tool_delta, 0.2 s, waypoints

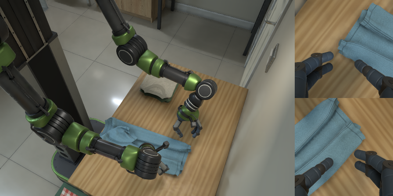R 45 940 364, 37 92 12, 49 -9 -87, 38, tips 0 -28 145, 12 27 146, -12 27 147. L 171 939 494, 7 94 -33, -99 5 -9, 38, tips 0 28 146, 12 -27 146, -12 -27 147. Base. Camera 1805, 0 81 59, 100 1 0

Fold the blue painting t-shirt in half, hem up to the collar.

R510511515505500484499t500500500i500500500m500500501 L498502509497502515499t500500500i500500500m500500500 B500500500
